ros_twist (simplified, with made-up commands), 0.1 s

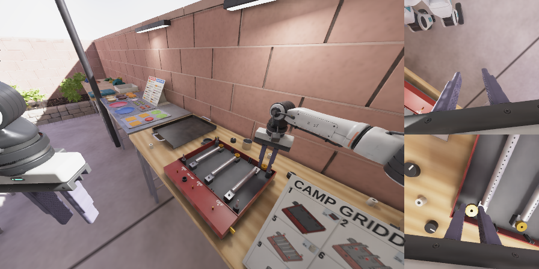R 589 -295 947, -1 0 -100, 62 78 -1, 26. L 331 270 1065, 0 0 -100, 0 100 0, 47. Base. Camera 160 -3 1380, 85 -3 -52, -3 -100 0

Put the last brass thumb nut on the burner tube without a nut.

right_twist: {linear: {x: 0.070, y: 0.038, z: -0.052}, angular: {x: 0.01, y: -0.04, z: 0.57}}
right_gripper: {position: 0.000}
left_twist: {linear: {x: 0.000, y: 0.000, z: 0.000}, angular: {x: 0.00, y: 0.00, z: 0.00}}
left_gripper: {position: 0.047}
cmd_vel: {linear: {x: 0.000, y: 0.000}, angular: {z: 0.00}}
